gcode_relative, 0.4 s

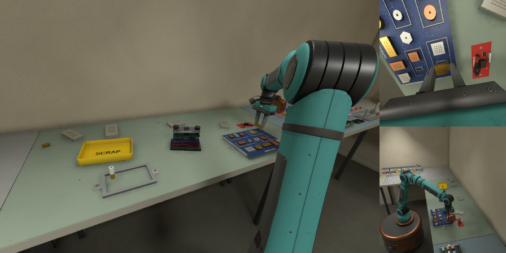R 469 -618 67, 0 1 -100, 98 -20 -1, 34. Base. Camera 80 244 436, 67 -60 -44, -64 -77 8

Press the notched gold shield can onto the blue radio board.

G91 G1 X-0.7 Y0.6 Z-4.6 A0.0 B0.0 C0.0 S0.0
